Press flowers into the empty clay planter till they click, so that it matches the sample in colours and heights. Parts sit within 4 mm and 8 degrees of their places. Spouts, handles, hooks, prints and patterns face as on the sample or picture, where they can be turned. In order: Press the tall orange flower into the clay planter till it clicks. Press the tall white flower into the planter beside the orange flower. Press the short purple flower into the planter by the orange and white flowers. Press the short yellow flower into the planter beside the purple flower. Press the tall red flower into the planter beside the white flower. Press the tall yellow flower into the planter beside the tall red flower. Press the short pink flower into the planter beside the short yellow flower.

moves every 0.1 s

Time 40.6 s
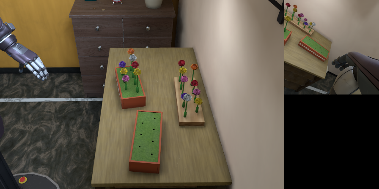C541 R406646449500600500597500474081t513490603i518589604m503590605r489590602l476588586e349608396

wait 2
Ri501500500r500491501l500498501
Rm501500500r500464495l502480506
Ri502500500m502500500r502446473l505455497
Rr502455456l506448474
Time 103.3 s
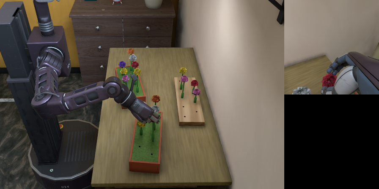C541 R512691440545583535563499422029t512518604i520558605m505561605r492535551l482534546e413677441

hold
R499500501t502510499i500497500m500494499
R500502499501500500500t502516497i499494499m500490498r500500499l501500499
R500504498502500500500t502520495i499492498m499488497r500500498l500501498
R500505497503500501500m499488496
R500505497503500501500t501514497i499495499m500489497r500501498l500501498
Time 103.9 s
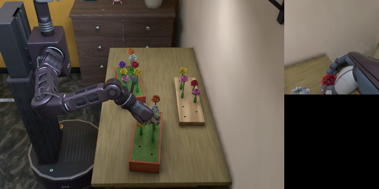C541 R512692439544582537563501422026t513520605i520556605m505561605r492535549l482535545e413677441

R500505498r500501498
R500506499502500500500t500514496
R500506500i500496499l500500499
R500505500
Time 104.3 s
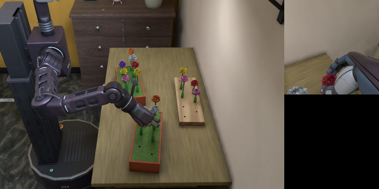C541 R513694438544581539563503422027t513519605i520556605m506560605r492536548l482535543e413677441

R500507501t500516496r500501499
R500508500t500518495i499495498m499489496
R500510500t500520494i499494498m499488496
R500511500t499520494i499493498m499487496
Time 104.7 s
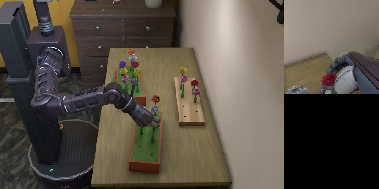C541 R513695438545580539563502423026t514519604i520556605m506560605r492536547l481535543e412678441

R500500500500500501500
hold
hold
hold
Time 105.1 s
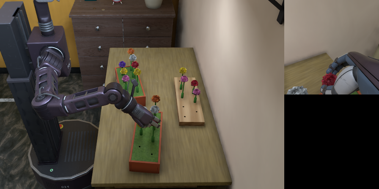C541 R513694438544581539563503423026t514520604i521556604m506560605r492536547l481535543e413678441

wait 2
R499499501500500501500
R499497501t498515496i499496499m499490497
Rt499505499i500498500m500496499
R499497501t500499500i500501500m500501500
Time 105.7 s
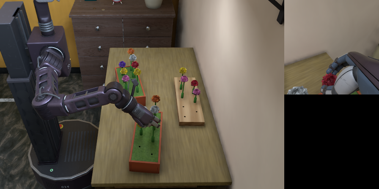C541 R513694438544581539563504423027t514519604i521556605m506561605r492536547l481535543e413677441

Rt501497500i500503500m500503500
Rt501495500i500505500m500505500
R499498501t500492500i500510501m500508500r500498502l501498502
Rt499494500m500505500r500499502l501498504
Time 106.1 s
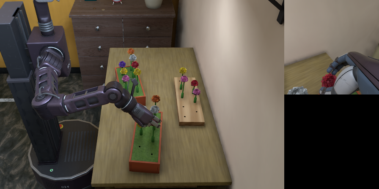C541 R513694438544581539563503423037t514514604i521561605m506566606r492536547l482535543e413677441

Ri499506500m500502499r500498506l500499503
Rt499499500r500499503l500500502
Rt499500500l500500501
Rr500500502l500500501
Rl500500501
R500497501l500500501
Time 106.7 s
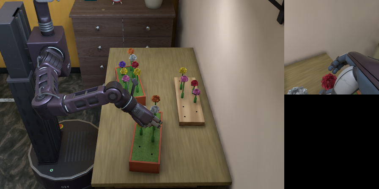C541 R513694438544581539563503423044t513511604i520567605m506568605r492534553l482533547e413677441

R500488503r500500502l500500501
R502480508l500500501
R509479524r500500502l501500502
R516484540499500500500
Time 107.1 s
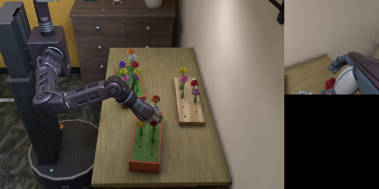C541 R514688442544581539563503423044t513511604i520567605m506568605r492534555l482533548e415674442

R520492551
R521498554
R522502555e525480514
R522503555499500500500
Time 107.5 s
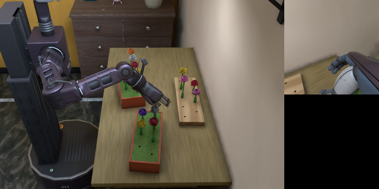C541 R522686462544581539563503423044t513511604i520567605m506568605r492534556l482533549e424667446

R521502555
R521503554
R521503554
R521503554499500500500
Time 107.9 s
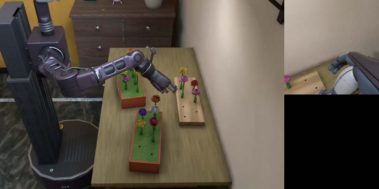C541 R531688483543582538563502422044t513511604i520567605m506568605r492534556l482533550e437660455

R521502554e532485532
R521502554e531486535
R521502554
R520503554499500499500
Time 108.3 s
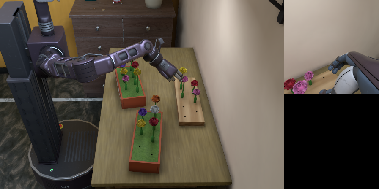C541 R540689504543582537563502422044t513511604i520567605m506568605r492534556l482533550e449655469

R521503554
R520504552
R517505547
R514507539
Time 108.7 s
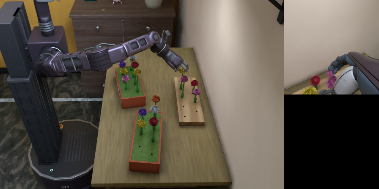C541 R548690523544582536563501422044t513511604i520567605m506568605r492534556l482533550e460654486

R510508528
R507508519
R503505510
hold
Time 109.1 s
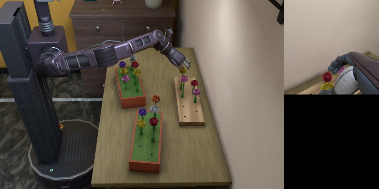C541 R552694533544582536563501422044t513511604i520567605m506568605r492534556l482533550e464656494

hold
hold
hold
R499508501
R498517501
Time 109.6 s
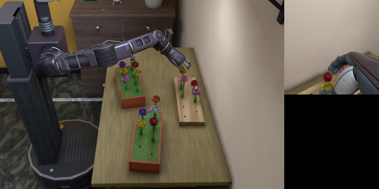C541 R552695533544582536563501422044t513511604i520567605m506568605r492534556l482533550e464657494

R498521501
R499517501t500505500i500495500m500496500
R499511501
R498507501t500505500m500496500
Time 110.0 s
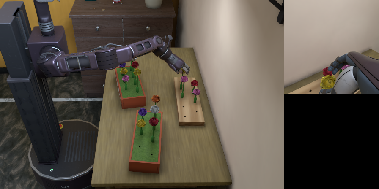C541 R552702533544582536563501422038t513514604i520564605m506565605r492534556l482533550e465660493

Rt500502500i500499500m499500500
Rt500504499i500499500m499499500r500500498l500500499
Rt500501500r500499500l500500501
Rt500503500i500498500m500498500r500500498l500500499
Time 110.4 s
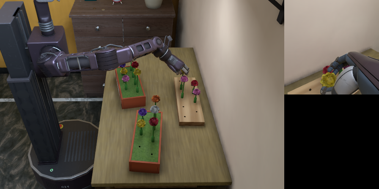C541 R552703533544582536563501422033t513518604i520562605m505564605r492534555l482533549e465660493

Rt500503500i500496500m500496500r500500501l500500501
Rt500504500
Rt500499500i500496500m500501500
Rt500503500i499500500m501500500
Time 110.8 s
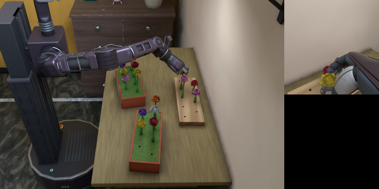C541 R552703533544582536563501422031t513517605i520559605m505562605r492534556l482533550e465660493

Rt500505499m500499500r500500498l500500498
R499497501t500506499m500498500
R499493501i500498500r500500497
R499487501m500497499l500500498e498491503
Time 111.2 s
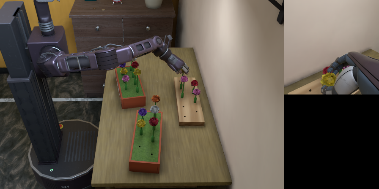C541 R552701533544582536563501422030t513520604i519561605m505563605r492534553l482533548e465660493

R499482501i501497499r500500498
R499478501
R499476501r500501499
R500479501
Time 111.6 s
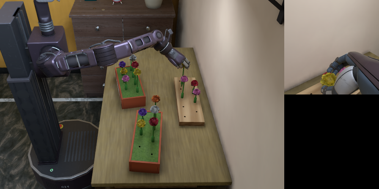C541 R552693534544582536563501422029t513519604i520560605m505562605r492534551l482533547e464656494

R499488501
hold
hold
hold
R499488501
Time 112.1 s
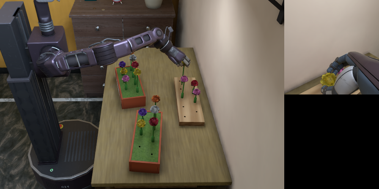C541 R552691533544582536563501422029t513520604i520559605m505562605r492535551l482533547e464655494

R499475501
R499459500
R498450498
R495445490
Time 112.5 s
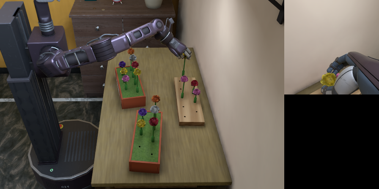C541 R552678533544582536563501422028t513520604i520559605m505562605r492535551l482533547e462650496

R491447479
R487457465
R484467456
R482479449e478490464
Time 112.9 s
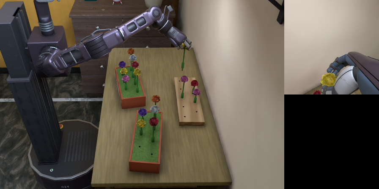C541 R548660520544582536563501422028t513520604i520559605m505562605r492535551l482533547e457644490

R480486447e475492462
R479490446e475497462
R480492446e477503464
R480492446499500501500
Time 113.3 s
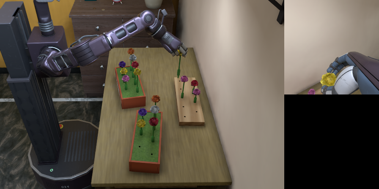C541 R540656498544582536563501422028t513520604i520559605m505562605r492535551l482533547e446642475

R480492446
R479491445
R479492445500500500500
R479493446
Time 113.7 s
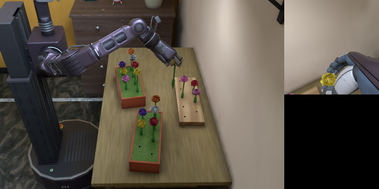C541 R532653476543583536563501422028t513520604i520559605m505562605r492535551l482533547e438646464

R479494447
R478495446
R478496446
R477496446
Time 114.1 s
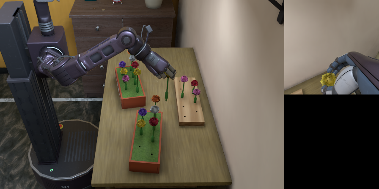C541 R524651454543583536563501423028t513520604i520559605m505562605r492535551l482533547e431650456

R478497447500500501500
R478504448
R479512450
R482527457
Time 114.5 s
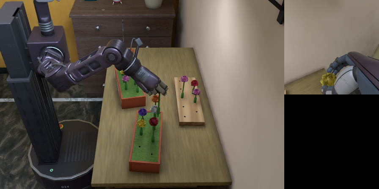C541 R516652435542583537563502423028t513520604i520559605m505562605r492535551l482533547e427654452

R486540467e482525482
R491551479t501504500i499498500m500498500e479530481
R495555489e481534483
R497551496
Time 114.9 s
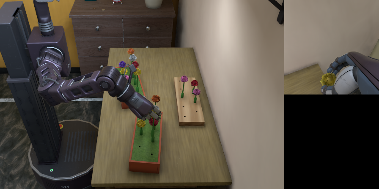C541 R511671423543583536563501423028t513520605i520559605m505561605r492535551l482533547e420665445

R498543498
R498533499
R498525499
R499515500
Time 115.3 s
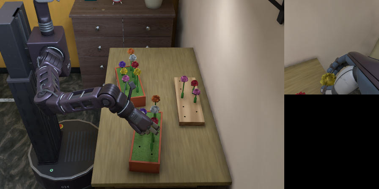C541 R510686421543583536563501423029t513519605i520560605m505562605r492535551l482533547e416674442

R499509501
R500504502
hold
hold
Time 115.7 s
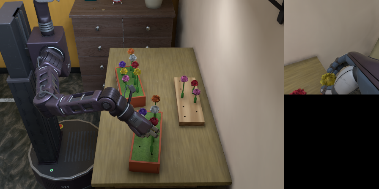C541 R510689421543583536563501423029t513519605i520560605m505562605r492535551l482533547e415675442

hold
R500500502
R501502503
R501504503
R500505502
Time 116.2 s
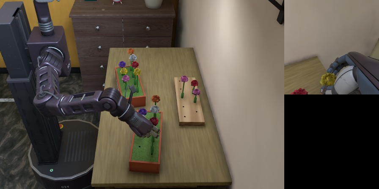C541 R511690422543583536563501423029t513519605i520560605m505562605r492535551l482533547e415675442

R499504501
hold
hold
hold
R500500501t500510498i500496500m500495499
